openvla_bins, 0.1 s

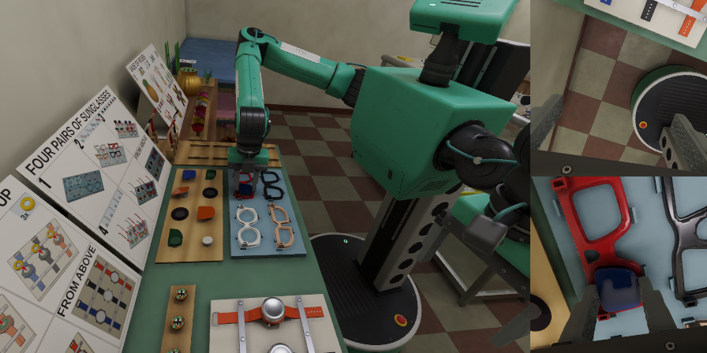R -58 28 831, -11 81 57, 99 5 12, 40. L 257 150 365, -11 82 57, -30 -57 76, 110. Base. Camera 524, 11 -82 -57

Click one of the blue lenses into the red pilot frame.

128 129 128 128 128 128 75 128 128 128 128 128 128 255 128 128 128
